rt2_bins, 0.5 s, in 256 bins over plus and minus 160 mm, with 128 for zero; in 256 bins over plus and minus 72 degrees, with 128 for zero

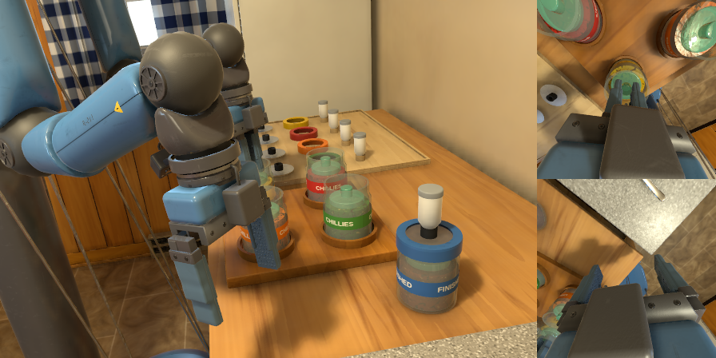R 370 -430 125, 11 -8 -99, -60 -80 0, 94. L 380 -56 108, 11 -9 -99, -67 -74 0, 18. Base. Camera 416 -826 410, -1 92 -39, 99 -4 -10

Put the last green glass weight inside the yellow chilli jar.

0 128 128 128 128 128 128 0 128 128 130 128 129 128 165 128 128 128
